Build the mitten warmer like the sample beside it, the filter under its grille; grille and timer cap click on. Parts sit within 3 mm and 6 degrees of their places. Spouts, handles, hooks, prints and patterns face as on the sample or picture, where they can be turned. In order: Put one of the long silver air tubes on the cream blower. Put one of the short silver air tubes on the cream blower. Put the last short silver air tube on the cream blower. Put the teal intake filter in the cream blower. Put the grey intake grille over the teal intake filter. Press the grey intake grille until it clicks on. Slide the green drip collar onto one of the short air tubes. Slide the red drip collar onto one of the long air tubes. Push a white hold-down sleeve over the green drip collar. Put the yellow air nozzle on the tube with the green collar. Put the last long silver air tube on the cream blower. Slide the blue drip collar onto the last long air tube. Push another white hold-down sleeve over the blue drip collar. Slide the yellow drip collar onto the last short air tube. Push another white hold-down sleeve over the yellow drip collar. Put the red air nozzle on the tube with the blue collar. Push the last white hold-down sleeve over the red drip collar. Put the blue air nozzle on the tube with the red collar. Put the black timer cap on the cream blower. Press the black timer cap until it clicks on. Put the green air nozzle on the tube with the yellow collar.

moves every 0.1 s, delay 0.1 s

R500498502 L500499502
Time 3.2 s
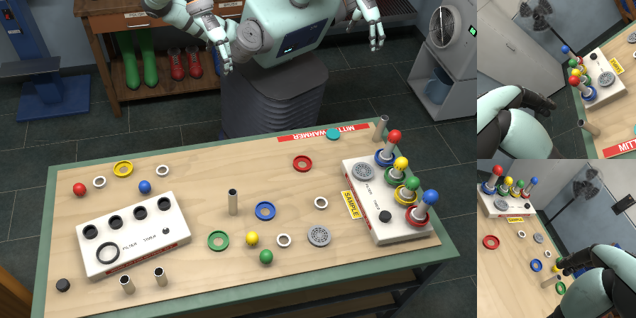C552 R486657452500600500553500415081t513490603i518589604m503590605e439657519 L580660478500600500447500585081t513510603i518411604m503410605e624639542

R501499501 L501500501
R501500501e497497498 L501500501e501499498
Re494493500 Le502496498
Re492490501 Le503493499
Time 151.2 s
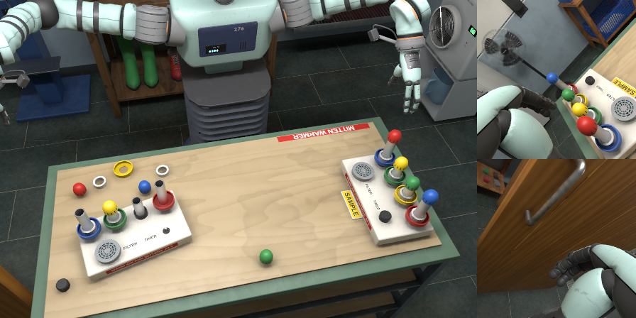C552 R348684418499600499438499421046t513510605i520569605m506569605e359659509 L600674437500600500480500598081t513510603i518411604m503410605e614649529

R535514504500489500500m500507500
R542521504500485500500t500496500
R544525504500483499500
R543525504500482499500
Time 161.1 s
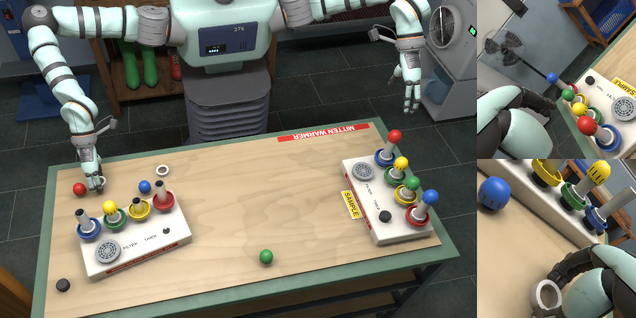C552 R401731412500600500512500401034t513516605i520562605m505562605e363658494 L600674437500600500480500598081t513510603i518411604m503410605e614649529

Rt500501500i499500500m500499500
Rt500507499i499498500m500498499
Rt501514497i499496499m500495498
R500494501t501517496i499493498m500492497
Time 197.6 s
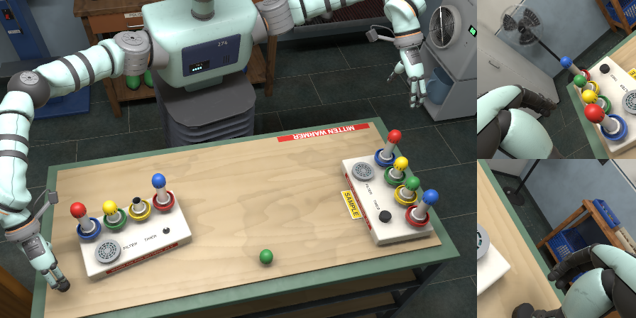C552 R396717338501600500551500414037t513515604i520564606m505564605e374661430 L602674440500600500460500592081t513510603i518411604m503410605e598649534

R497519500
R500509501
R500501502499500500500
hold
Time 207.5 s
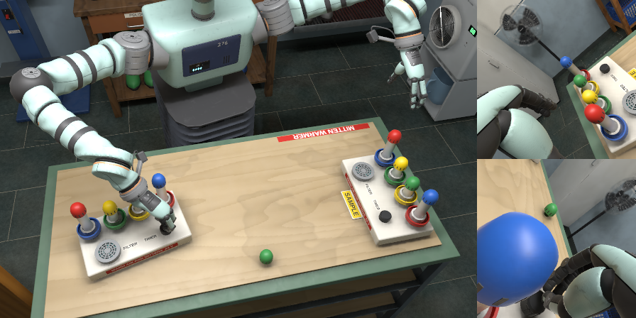C552 R453714369500600500584500445001t514535601i519548604m505551604e378658428 L602674440500600500460500592081t513510603i518411604m503410605e598649534

R526492495500504500500t499479502i500516501m500514501
R538498491500506501500
R545502489500508501500
R548504489500510500500
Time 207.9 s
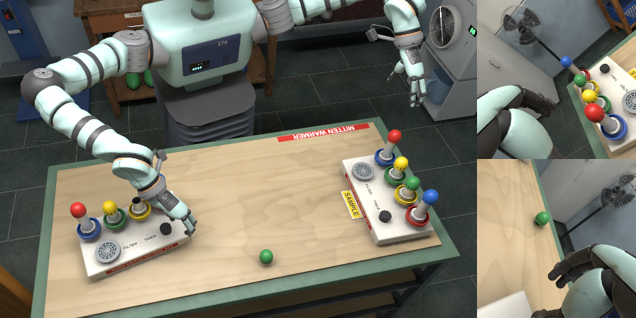C552 R467712366499600500580501440040t512513604i520565605m505566605e387655423 L602674441500600500460500592081t513510603i518411604m503410605e598649534

R548504490500511499500e548497484
R547504490500511500500e552498487
R547505490499511500500e555502489
R548507489499511500500
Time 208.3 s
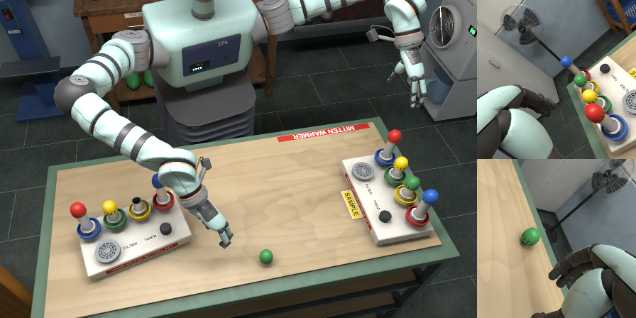C552 R488715361499600502569502427042t512512604i520566605m505567605e407654416 L602674441500600500460500592081t513510603i518411604m503410605e598649534

R547506489499510500500
R544508490499509500500
R540508491499508500500
R528508494499506500500
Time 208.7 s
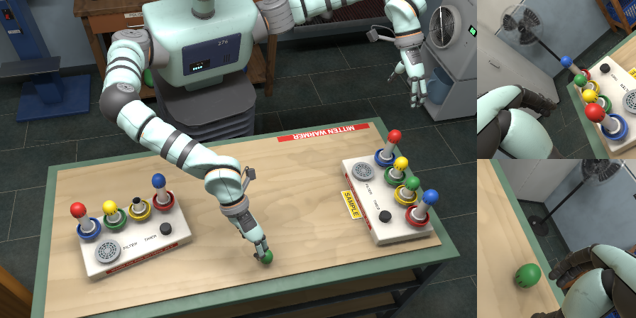C552 R509718356498600502557503418042t512512604i520566605m505567605e431658414 L603674441500600500460500592081t513510603i518411604m503410605e598649534

R515508497499504499500
R505505499
hold
hold
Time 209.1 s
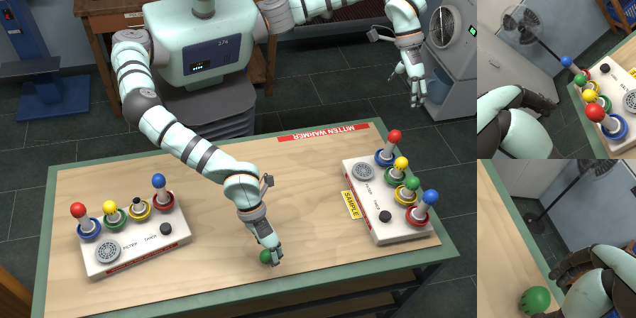C552 R515721355499600502553502415042t512512604i520566605m505567605e442663416 L603674441500600500460500592081t513510603i518411604m503410605e598649534

hold
hold
hold
hold
hold
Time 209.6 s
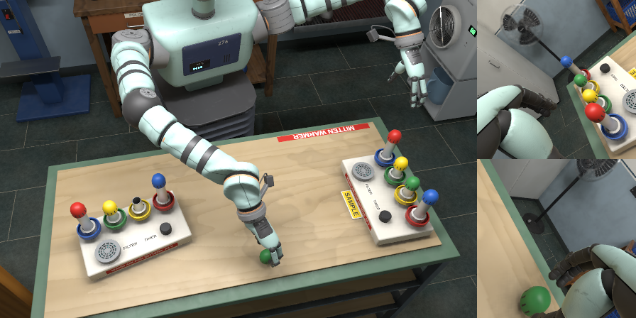C552 R515721355499600501553502415042t512512604i520566605m505567605e442663416 L603674441500600500460500592081t513510603i518411604m503410605e598649534

hold
R498505501
R498511501499500499500t500503500i500498500m500498500
R498512501t500506500i500495500m500495500
R498511502
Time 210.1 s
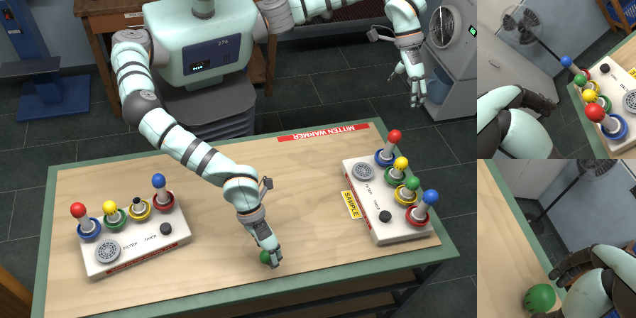C552 R515725354500600501553501415040t512513604i520565605m505566605e442664415 L603674441500600500460500592081t513510603i518411604m503410605e598649534

R499507502i500496500m500495500
Rt500504500i500496500m500495500
Ri500496500m500495500
Rt500503500i500496500m500495500
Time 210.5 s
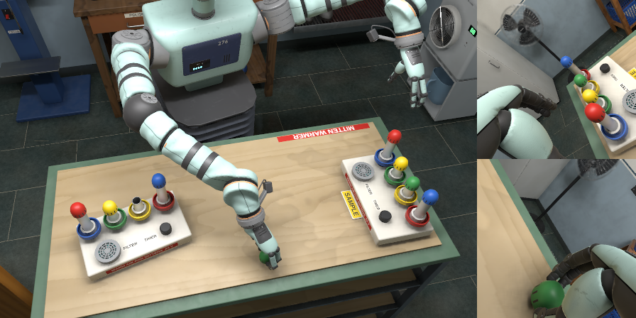C552 R515728355500600501553501415029t512518604i520560605m505560605e442666415 L603674441500600500460500592081t513510603i518411604m503410605e598649534

Rt500502500i501500500m500499500
Rt501509498i500497499m500497498
R497497501t502516496i499494498m500494497
R495491500t502517495i499493498m500493497
R490485499t501517496i499492499m500492498
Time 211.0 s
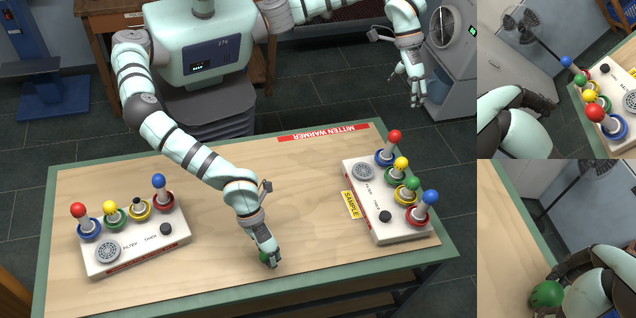C552 R515727355500600501553501415026t513520604i520558605m505558605e442666415 L603674441500600500460500592081t513510603i518411604m503410605e598649534

R476480497i499492498e482485498
R463477496i499491498
R456476497500501500500m500491497
R452476500
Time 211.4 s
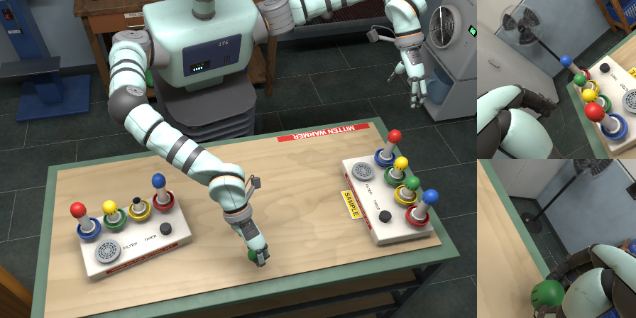C552 R506720353500600500553500415025t513520604i520558605m505558605e433659414 L603674441500600500460500592081t513510603i518411604m503410605e598649534

R451478503
R451478506
R452478510500501500500
R453479512e460487513
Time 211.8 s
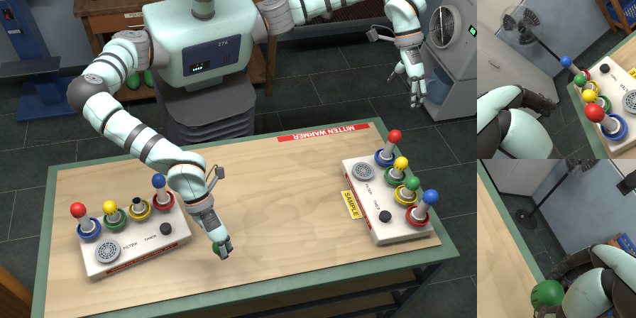C552 R485710353500600500552500415025t513520604i520558605m505558605e412652416 L602674441500600500460500592081t513510603i518411604m503410605e598649534

R453479515
R453480519
R455482523500501501500
R456482525
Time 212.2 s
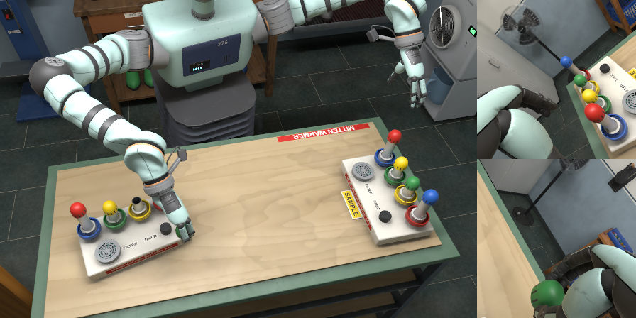C552 R464702360501600499552499414025t513520604i520558605m505558605e392646424 L602674441500600500460500592081t513510603i518411604m503410605e598649534

R458485528
R460489532501501500500
R463495534
R468501532
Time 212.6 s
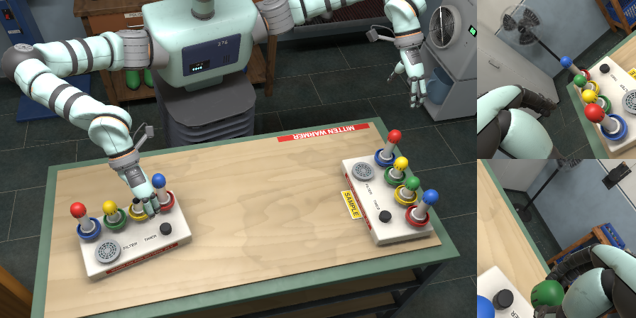C552 R446696372501600498550498414025t513520604i520558605m505558605e373647436 L602674441500600500460500592081t513510603i518411604m503410605e598649534

R479506523
R489510514
R496507506
hold
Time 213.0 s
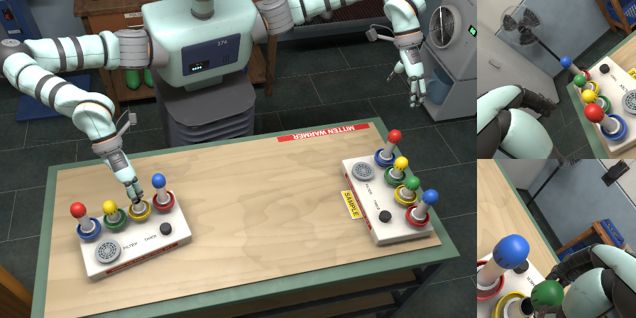C552 R436699382501600499550499413025t513520604i520558605m505558605e363652446 L602674441500600500460500592081t513510603i518411604m503410605e598649534

hold
hold
hold
hold
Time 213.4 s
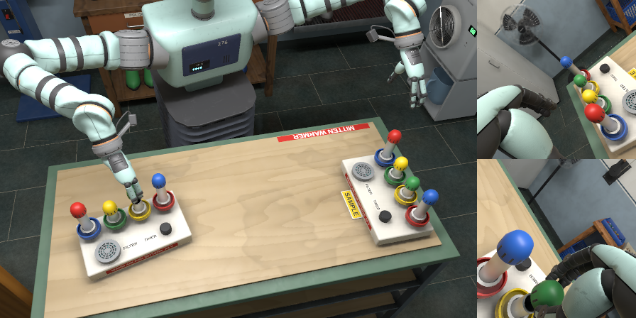C552 R436699382500600499550499413025t513520604i520558605m505558605e363652446 L602674440500600500460500592081t513510603i518411604m503410605e598649534

hold
R501499501
hold
hold
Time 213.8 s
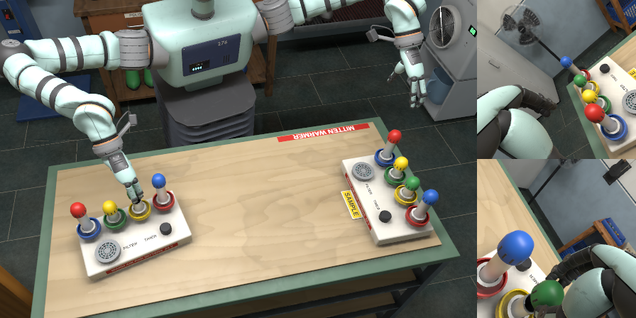C552 R436699382500600499550499413025t513520604i520558605m505558605e363652446 L602674441500600500460500592081t513510603i518411604m503410605e598649534

hold
R499503501t502519494i498490497m500490496
R499508500499501501500t502520494
R499510500
R499510501
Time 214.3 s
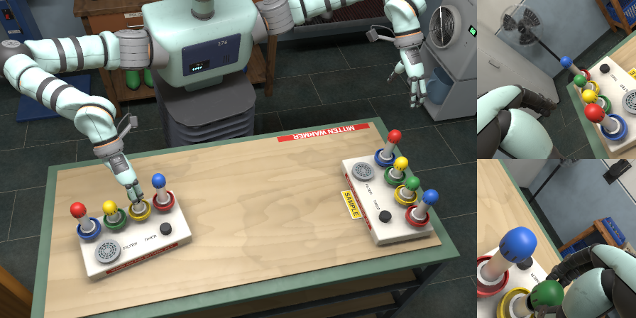C552 R436702382500600499550499413025t513520604i520558605m505558605e363652445 L602674441500600500460500592081t513510603i518411604m503410605e598649534

R499510501
R499511501
R499508501
hold
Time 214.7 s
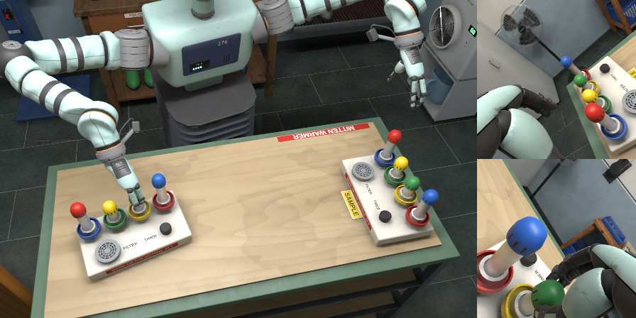C552 R436706382500600498549498413025t513520604i520558605m505558605e363653445 L602674441500600500460500592081t513510603i518411604m503410605e598649534

hold
R499504501t501510498i499495499m500495499
Rt500501500i500500501m500500501
Rt500499500i500501500m500501500
Rt500499500i500501500m500502500
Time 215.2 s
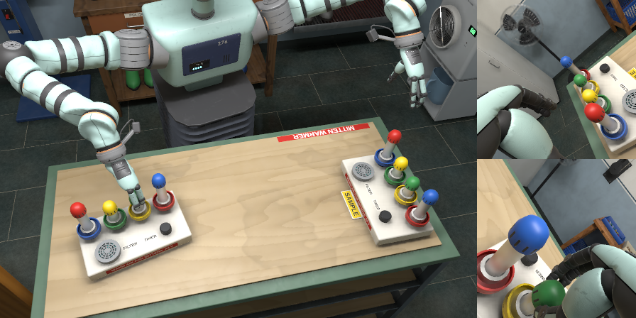C552 R436706382500600498549499413027t513520604i520559605m505558605e363653445 L602674441500600500460500592081t513510603i518411604m503410605e598649534

Rt500498499i500502499m500502499
Rt500499500
Rm500501500
hold
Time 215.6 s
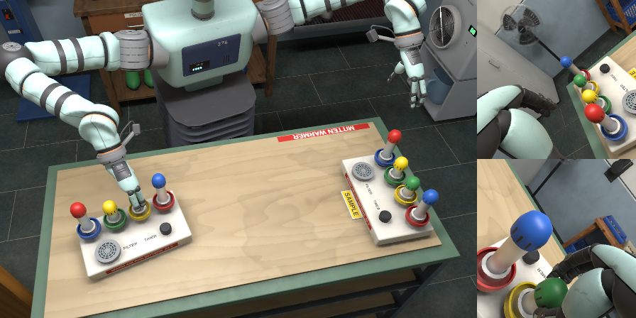C552 R436707382499600498549499413031t512517604i520561605m505561605e363653445 L602674440500600500460500592081t513510603i518411604m503410605e598649534

R500494501t500495500i500505500m500504500
R500487500i500505501m500505500
R499475500i500503501
R500462501
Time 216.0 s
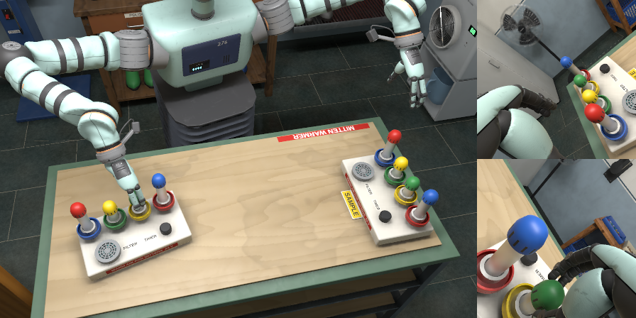C552 R436705382499600499549499413038t512514604i520565605m505564605e363653445 L602674441500600500460500592081t513510603i518411604m503410605e598649534

R500454505
R499451510
R497456518i500501500
R496467528
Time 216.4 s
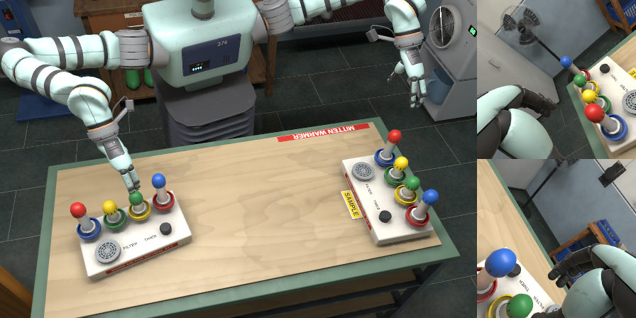C552 R435686384500600498549499413041t512512604i520566606m505566605e363651447 L602674441500600500460500592081t513510603i518411604m503410605e598649534

R495479530
R496490525
R498497516
R499499507
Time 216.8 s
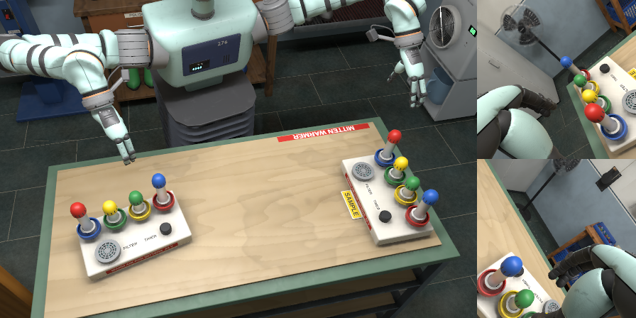C552 R434676395499600498549498413042t512512604i520567605m505566605e359652451 L602674441500600500460500592081t513510603i518411604m503410605e598649534

hold
hold
hold
hold
